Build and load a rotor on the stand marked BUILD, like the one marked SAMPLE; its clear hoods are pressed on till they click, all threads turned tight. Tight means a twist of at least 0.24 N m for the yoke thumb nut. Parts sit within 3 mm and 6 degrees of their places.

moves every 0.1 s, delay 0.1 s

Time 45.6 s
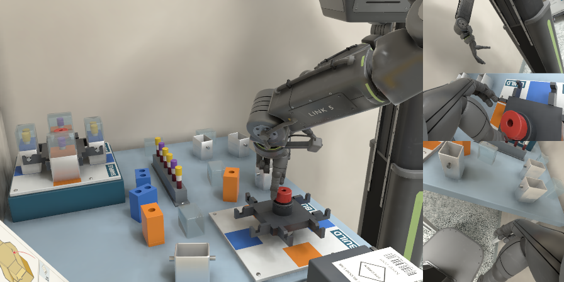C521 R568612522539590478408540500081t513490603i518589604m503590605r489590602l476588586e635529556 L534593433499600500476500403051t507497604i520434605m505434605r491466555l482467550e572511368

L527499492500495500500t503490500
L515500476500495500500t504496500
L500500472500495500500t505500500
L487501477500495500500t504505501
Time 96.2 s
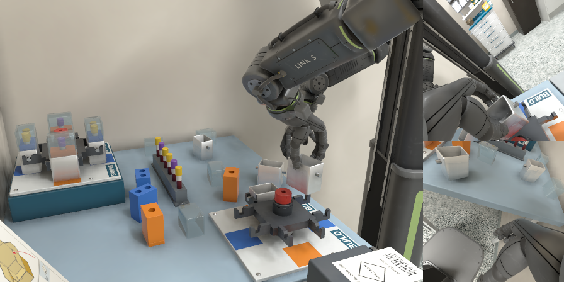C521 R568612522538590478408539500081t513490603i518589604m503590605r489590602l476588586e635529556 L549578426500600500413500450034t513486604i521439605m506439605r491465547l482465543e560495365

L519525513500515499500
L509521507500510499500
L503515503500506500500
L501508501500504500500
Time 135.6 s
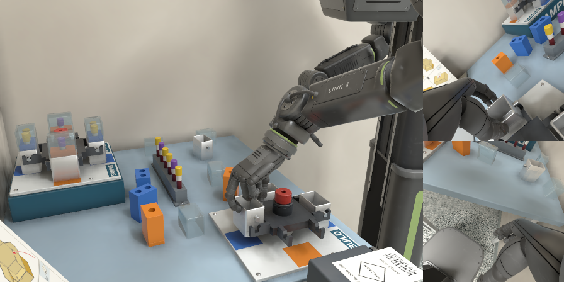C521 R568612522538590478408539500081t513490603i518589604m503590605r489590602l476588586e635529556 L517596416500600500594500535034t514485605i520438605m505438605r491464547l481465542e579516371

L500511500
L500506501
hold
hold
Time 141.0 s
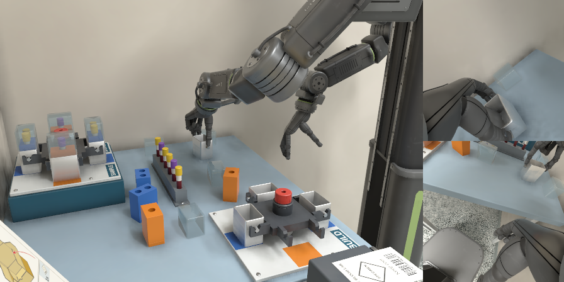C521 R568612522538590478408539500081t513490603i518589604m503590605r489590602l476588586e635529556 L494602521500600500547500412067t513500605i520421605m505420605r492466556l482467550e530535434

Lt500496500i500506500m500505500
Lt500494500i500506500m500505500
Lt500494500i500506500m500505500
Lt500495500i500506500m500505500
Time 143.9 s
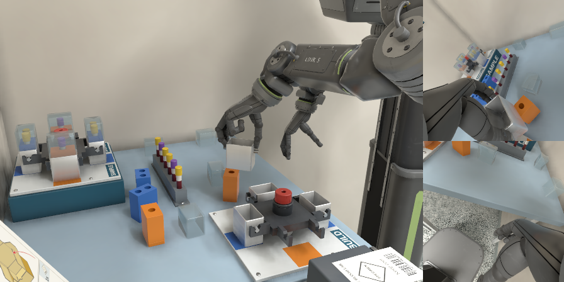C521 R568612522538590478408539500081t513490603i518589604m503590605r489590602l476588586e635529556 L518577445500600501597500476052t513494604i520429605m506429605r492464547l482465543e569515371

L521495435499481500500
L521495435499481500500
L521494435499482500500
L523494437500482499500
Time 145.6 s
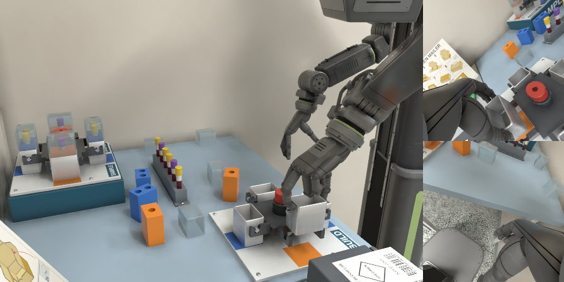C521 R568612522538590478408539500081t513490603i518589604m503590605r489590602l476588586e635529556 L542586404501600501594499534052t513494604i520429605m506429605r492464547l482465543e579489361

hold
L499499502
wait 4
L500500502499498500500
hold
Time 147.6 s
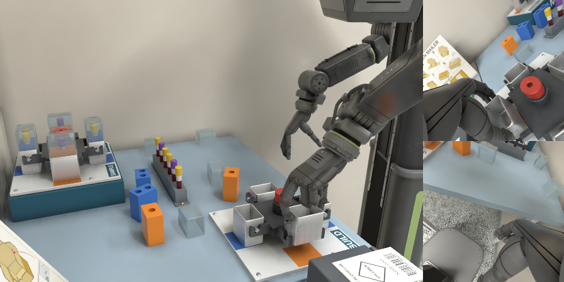C521 R568612522538590478408539500081t513490603i518589604m503590605r489590602l476588586e635529556 L542594405501600499593500537052t514494605i520429605m505429605r492464547l482465543e580498363

L500514501
L500510501
L500506501t501472495
hold
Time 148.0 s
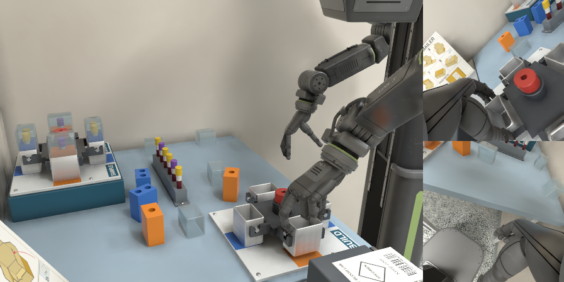C521 R568612522538590478408539500081t513490603i518589604m503590605r489590602l476588586e635529556 L542599405501600499593500537052t513494605i520429605m505429605r492464547l482465543e580501364

hold
hold
hold
L500499501t501486499i500507500m500506499
L500498501t500500501i500500501m500501500
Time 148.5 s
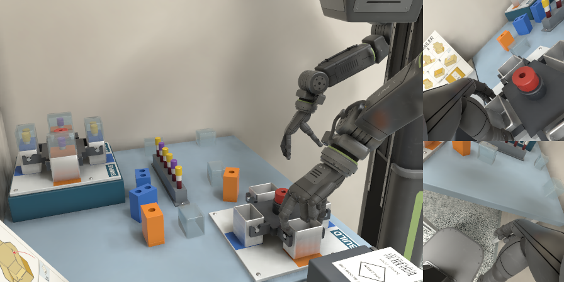C521 R568612522538590478408539500081t513490603i518589604m503590605r489590602l476588586e635529556 L542599405501600499593500537052t513494605i520429605m505429605r492464547l482465543e580502364

Lt500501500i500499500m500499500
L500496501t500501500i500499500m500498500
L498486504500502500500t500501500i500498500m500498500
L495476509500505500500t500502500i500497500m500497500
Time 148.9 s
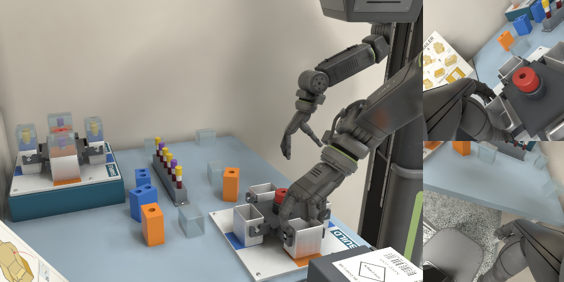C521 R568612522538590478408539500081t513490603i518589604m503590605r489590602l476588586e635529556 L542598405501600499593500537057t512497605i520427606m505427605r492464547l482465543e580500364

L487471524500509500500t500507500i500492500m500492500r500500502l500502502
L479474539500512500500t500506500r500501503l500501502
L473482552501514500500r500502504l500502505
L469490558501515500500r500501505l500500503
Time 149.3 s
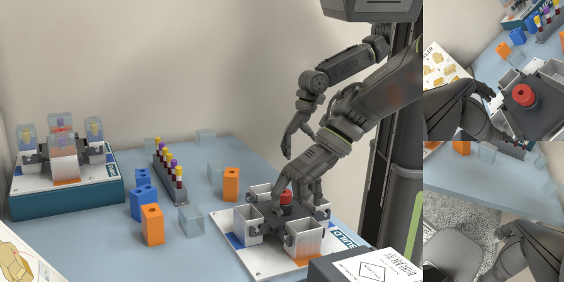C521 R569612522538590478408539500081t513490603i518589604m503590605r489590602l476588586e635529556 L537590413501600499596500527071t512503605i520420606m505420605r492465549l481466545e578501364

L468495561501516500500t500499500
L467498561500516501500t500499500r500500503l501500501e482546524
L467499561501516501500r500500502l501501503e477545528
L467499561501516501500e474542531
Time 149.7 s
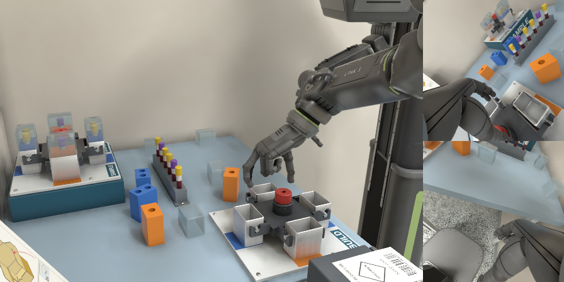C521 R568612522538590478408539500081t513490603i518589604m503590605r489590602l476588586e635529556 L527588433500600499600500510071t512502605i520419606m505419605r492466554l482467548e573516371

L468501561501515500500e472539533
L470502558501515500500e471535535
L475507549501513500500e475528531
L481510537501510501500
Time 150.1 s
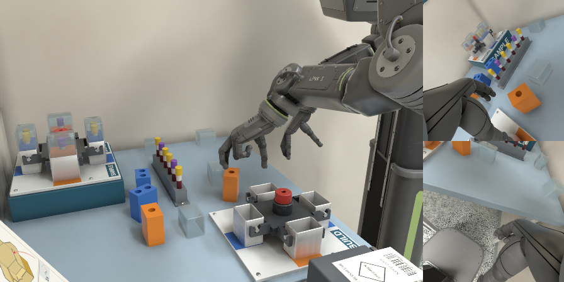C521 R568612522538590478408539500081t513490603i518589604m503590605r489590602l476588586e635529556 L516589453500600500600500492071t512502605i520419606m505419605r492466555l482467550e564528383

L488511523500507501500
L494510512
L498507505500503500500
hold
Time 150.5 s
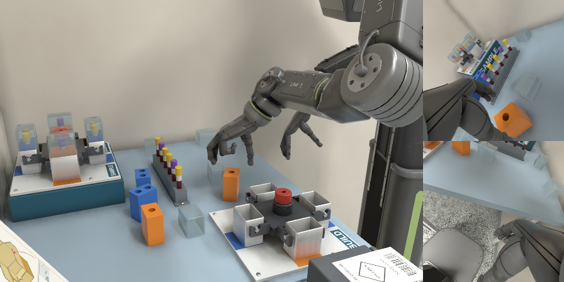C521 R568612522538590478408539500081t513490603i518589604m503590605r489590602l476588586e635529556 L512593460500600500599500484071t512502605i520419606m505419605r492466555l482467550e561532387

hold
hold
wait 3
L501500499
hold
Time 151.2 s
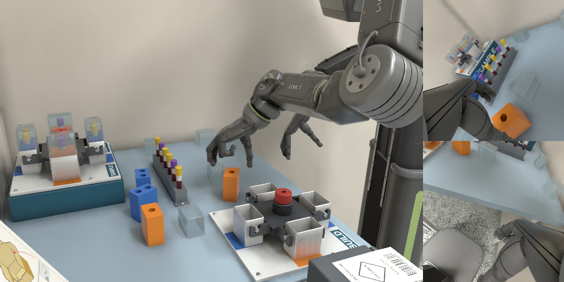C521 R568612522538590478408539500081t513490603i518589604m503590605r489590602l476588586e635529556 L512593460500600500599500483071t512502605i520419606m505419605r492466555l482467550e561532387

hold
hold
hold
L500500501e508504502
Le523513507
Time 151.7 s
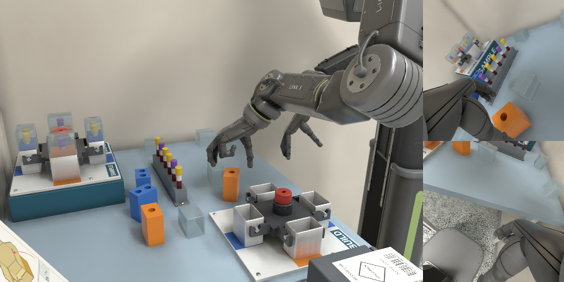C521 R568612522538590478408539500081t513490603i518589604m503590605r489590602l476588586e635529556 L512593460500600500599500483071t512502605i520419606m505419605r492466555l482467550e562532387

Le537520513
Le546524519
Le551524525
Le552524532
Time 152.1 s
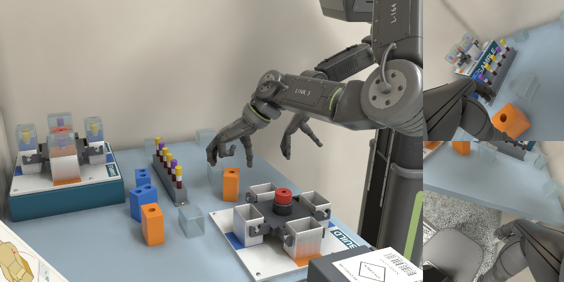C521 R568612522538590478408539500081t513490603i518589604m503590605r489590602l476588586e635529556 L512593461500600500598500483071t512502605i520419606m505419605r492466555l482467550e574539392

Le553522538
Le552521545
Le549518551
Le537512542
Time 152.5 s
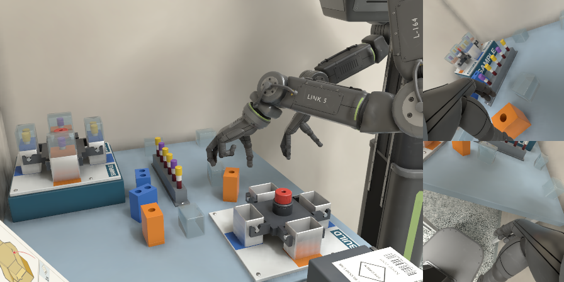C521 R568612522538590478408539500081t513490603i518589604m503590605r489590602l476588586e635529556 L512593460500600500598500483071t512502605i520419606m505419605r492466555l482467550e591546406

L501500499
hold
hold
hold
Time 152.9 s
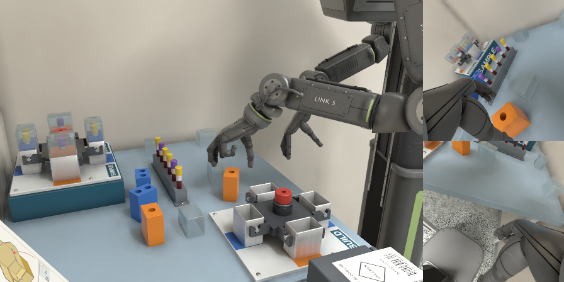C521 R568612522538590478408539500081t513490603i518589604m503590605r489590602l476588586e635529556 L512593460500600500599500483071t512502605i520419606m505419605r492466555l482467550e596548412

hold
L498506500m500501500
L497511500501500500500t500495500i500505500m500506500
L497515500t500489500i500511500m500512500
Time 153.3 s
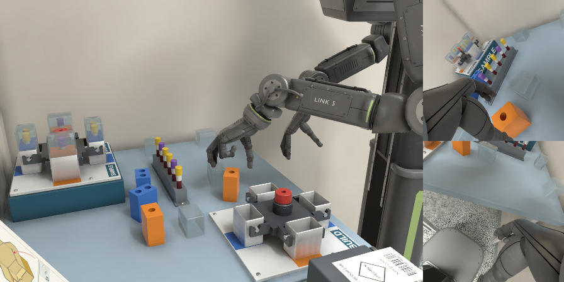C521 R568612522538590478408539500081t513490603i518589604m503590605r489590602l476588586e635529556 L512595460500600500599500483068t512501605i520420606m505420605r492466555l482467550e596548413

L498515500i500511500m500511500
L500513500t500492500i500503500m500505500
L500510500t500497500i500503500m500503500
Lt500502500i500500499m500501500
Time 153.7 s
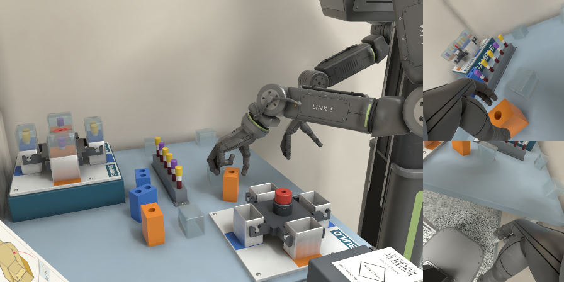C521 R568612522538590478408539500081t513490603i518589604m503590605r489590602l476588586e635529556 L511599460500600501599500483048t512491605i520429606m505430605r492466555l482467550e596548413

Lt500496499i500504499m500504499l500500499
Lt500500499i500501500m500501500l500500499
Lt500495499i500503500m500503499
Lt500500501i500500501m500499500l500500501
Lt500500501l500500501
Lt500496500i500505500m500504500
Li500505500
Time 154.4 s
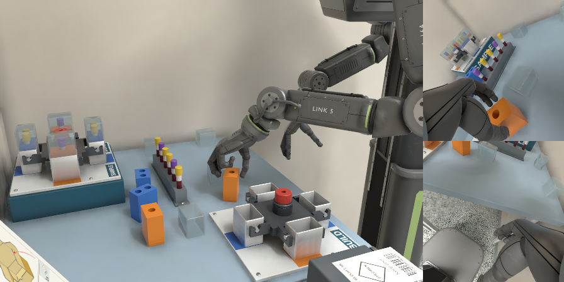C521 R568612522538590478408539500081t513490603i518589604m503590605r489590602l476588586e635529556 L511600460500600501599500483044t512489605i520432606m505433605r492466555l482467550e596548413

Lt500495499i500506499
Lt500496500i500506500m500504501
Lt500496500i500506500m500504500
Li500505500m500505500
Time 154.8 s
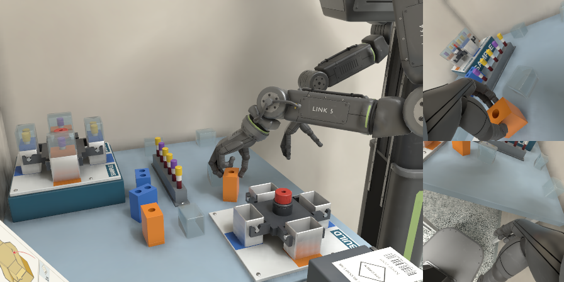C521 R568612522538590478408539500081t513490603i518589604m503590605r489590602l476588586e635529556 L511600460500600501599500483032t513484604i520440605m505439605r492466555l482467550e596548413

Lt500501500i500501500m500505500
Lt500499500i500502500m500501500
Lt501491499i499505499m500502499l500500499
Lt501483497i499508498m500504498r500500497l501500498
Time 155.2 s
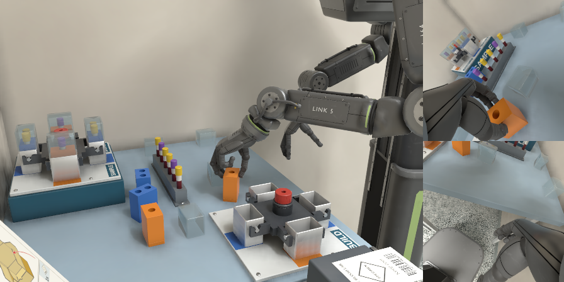C521 R568612522538590478408539500081t513490603i518589604m503590605r489590602l476588586e635529556 L511600460500600501599500483031t512485605i520442606m505442606r492466555l482467550e596548413

Lt502480495i499510497m500507497
Ll501500498
L500496500500503500500t502481495i499511497m500509497r500500498l500500498
L501488500500507500500r500500498l500500498
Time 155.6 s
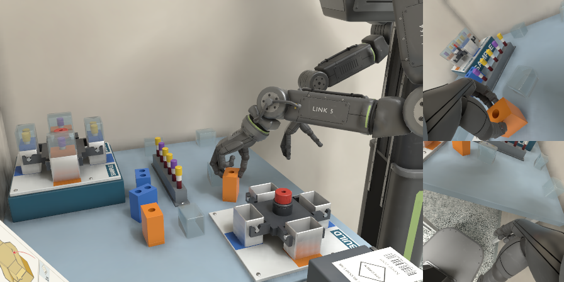C521 R568612522538590478408539500081t513490603i518589604m503590605r489590602l476588586e635529556 L511600460500600501599500483028t512482604i520442605m505442605r492466552l483467548e596548413

L502480498500512500500i498511497r500500498l500500498
L504474496500517500500
L506472492500521500500r500500498l500499498
L509472489500524500500
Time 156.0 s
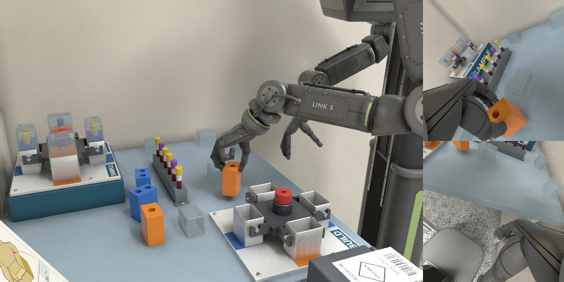C521 R568612522538590478408539500081t513490603i518589604m503590605r489590602l476588586e635529556 L512594459500600500595500469028t512482604i520442605m506442605r492466550l482467546e593545404

L512475486500524500500
L514477484500525499500r499499498l500499499
L516480482500524499500
L517482480500525500500
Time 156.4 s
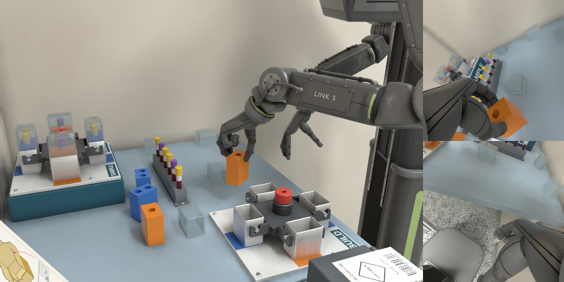C521 R568612522538590478408539500081t513490603i518589604m503590605r489590602l476588586e635529556 L516585455500600500583500444028t512482604i520442605m506442605r492466548l482466544e588535387

L519485479501525500500
L519487478501525500500
L520490478500524499500
L520493477500524499500
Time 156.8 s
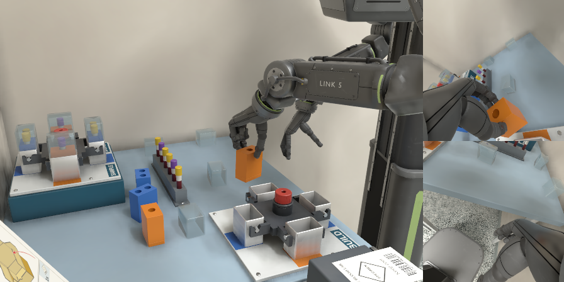C521 R568612522538590478408539500081t513490603i518589604m503590605r489590602l476588586e635529556 L522581448499600500564501423028t512482604i520442605m506442605r491465547l482465544e583519373

L517498480500522499500
L513504484500518500500
L508507489500513500500
L505507495500509500500
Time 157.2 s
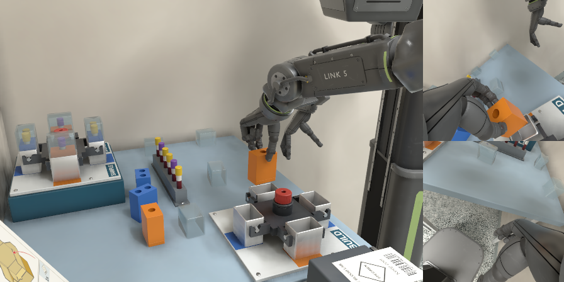C521 R568612522538590478408539500081t513490603i518589604m503590605r489590602l476588586e635529556 L528580441500600500543500410028t512482604i520442605m506442605r491465547l482465544e579508367

L502505498500506500500
hold
L500501501500501499500
hold
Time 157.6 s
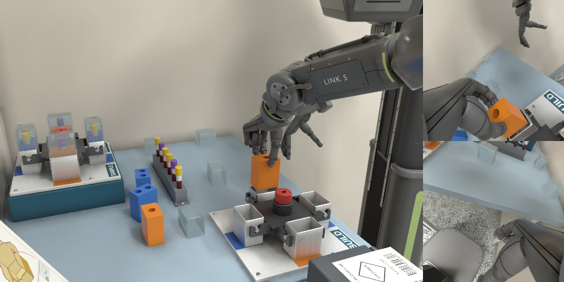C521 R568612522538590478408539500081t513490603i518589604m503590605r489590602l476588586e635529556 L528582440500600500537501407028t512482604i520442605m506442605r491465547l482465544e578507367

hold
hold
L500500500
L500500499500499499500
L500501499
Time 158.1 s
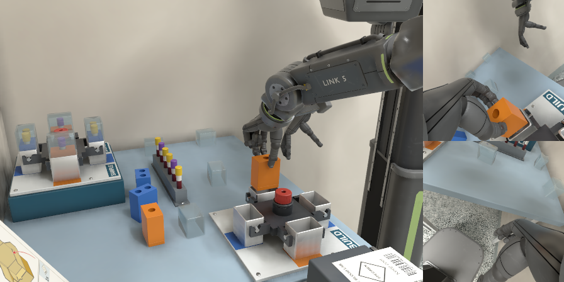C521 R568612522538590478408539500081t513490603i518589604m503590605r489590602l476588586e635529556 L528582440501600501538500407028t512482604i520442605m506442605r491465547l482465544e578507367

L500502500
L500504501
L500506501
L500511501
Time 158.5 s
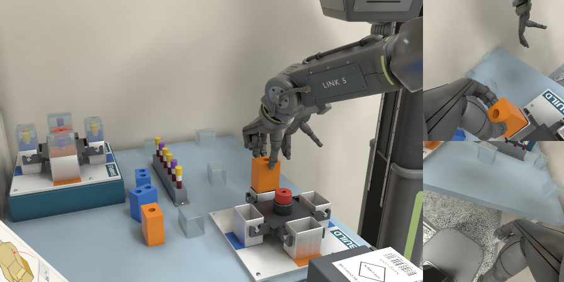C521 R568612522538590478408539500081t513490603i518589604m503590605r489590602l476588586e635529556 L528584440502600501538500408028t512482604i520442605m506442605r491465547l482465544e578508367

L500515501
L500519501
L501520501
L501521500
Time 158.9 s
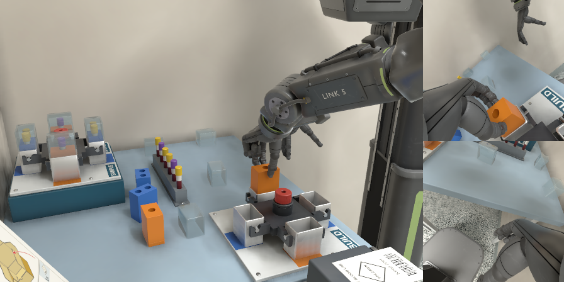C521 R568612522538590478408539500081t513490603i518589604m503590605r489590602l476588586e635529556 L528590440502600501538500408028t512482604i520442605m506442605r491465547l482465544e578512369

L501520501
L500517501
L500513501
hold
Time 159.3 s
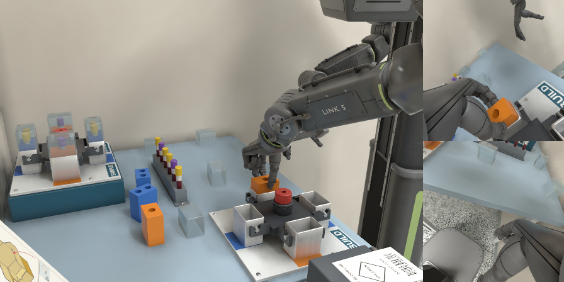C521 R568612522538590478408539500081t513490603i518589604m503590605r489590602l476588586e635529556 L528596440502600501538500408028t512482604i520442605m506442605r491465547l482465544e579516371

hold
hold
hold
Lt502485497i499508498m499506498r500499500l500500499
Lt501495499i500503499m500502499l500500499
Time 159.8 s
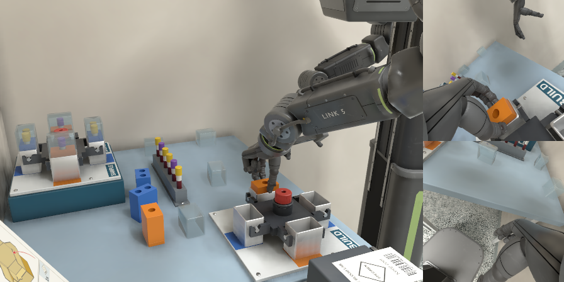C521 R568612522538590478408539500081t513490603i518589604m503590605r489590602l476588586e635529556 L528596440501600501538500408028t512482604i520442605m506442605r491465547l482465543e579516371

L500498501t500501500i500499500m500499500r500501500l500500501
L500496501t500501500i500499500r500501500l500500501
L496487500500499500500t500501500i500498500m500498500
L488478500500497500500t500502500i500498500m500498500
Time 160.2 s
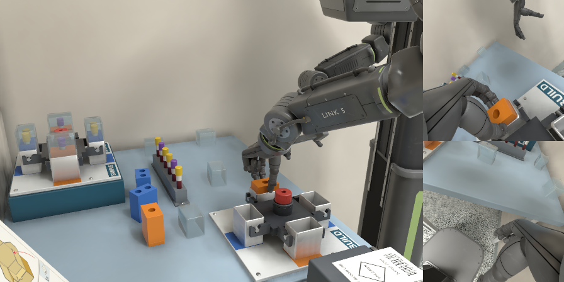C521 R568612522538590478408539500081t513490603i518589604m503590605r489590602l476588586e635529556 L528595440501600501538500408032t513484605i520440606m506440605r491466548l481465544e579515371

L470477500500494500500t500505500i500493500m500494500r500500501l501500501
L452482500500491500500t500508500i500490500m500491500r500501502l501501502
L438490500500490501500t500506500r500501505l500501502
L433495500499489501500t500503500
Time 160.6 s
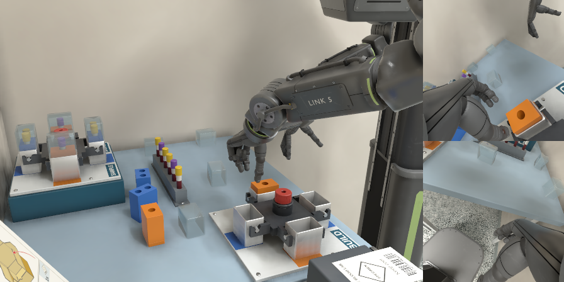C521 R569612522538590478408539500081t513490603i518589604m503590605r489590602l476588586e635529556 L515589440501600501546500411047t512491605i520431606m506432605r492466550l482466545e574517372

L431498500499488501500l501502503
L431498500499488501500r500500502
L431498500500488501500r500500502l501501502
L431498500500488501500l500500501
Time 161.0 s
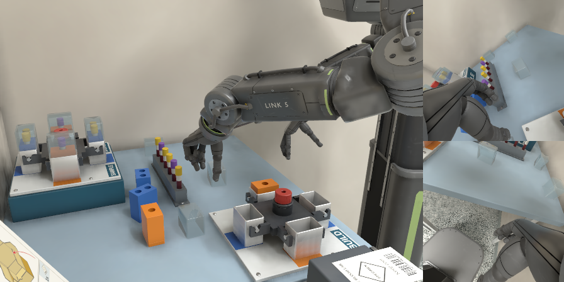C521 R568612522538590478408539500081t513490603i518589604m503590605r489590602l476588586e635529556 L492589439501600500557500418049t512492605i520430605m506430605r492467554l482468548e563526380

L432500500499488501500r500500501
L434502499499489501500r500500501
L445506500499490501500l500499501
L458510500499492501500
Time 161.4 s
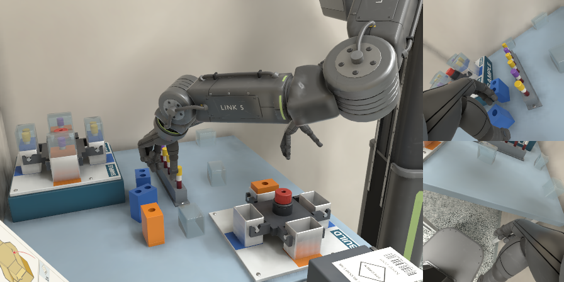C521 R568612522538590478408539500081t513490603i518589604m503590605r489590602l476588586e635529556 L468590439501600500568499427049t512492605i520430605m506430605r492467555l482468549e550530391

L474512500
L487511500499497502500
L495507500
hold
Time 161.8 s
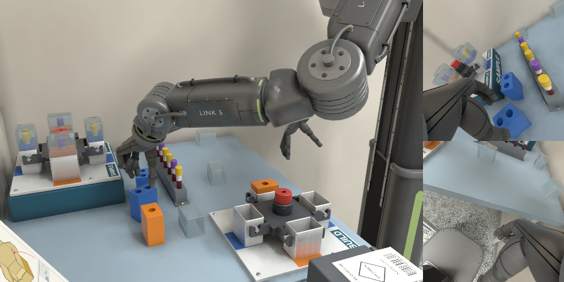C521 R568612522538590478408539500081t513490603i518589604m503590605r489590602l476588586e635529556 L463593439500600500571500429049t512492605i520430605m506430605r492467555l482467550e545532396

L501501500500499501500
hold
hold
hold
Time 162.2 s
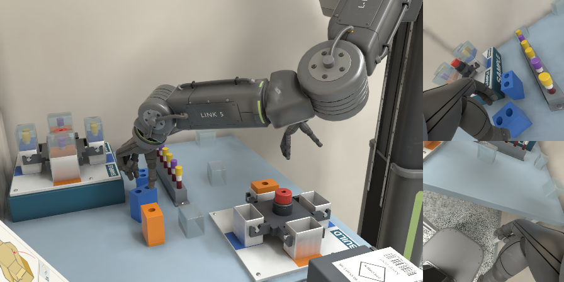C521 R568612522538590478408539500081t513490603i518589604m503590605r489590602l476588586e635529556 L463593439499600500571500430049t512492605i520430605m506430605r492467555l482467550e546532396

L500505501t500498500i500501500m500501500
L500511502500499499500t501492500i499504500m499504500r500499499
L500515502t500498500i500501500m500501500r500499500
L501515502t500492499i500505499m500505499r500500499l500500499
L501513501t500502500i500499500m500499500r500500501l500500501
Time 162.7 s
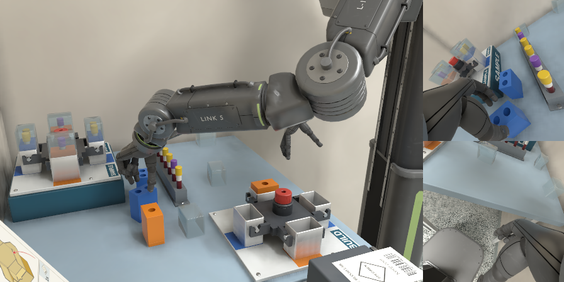C521 R568612522538590478408539500081t513490603i518589604m503590605r489590602l476588586e635529556 L463597439500600500572500430043t513487605i520432605m505433605r492466555l482467550e545533398

L501509501i500499500l500500501
L501505500
Lt500502500
hold
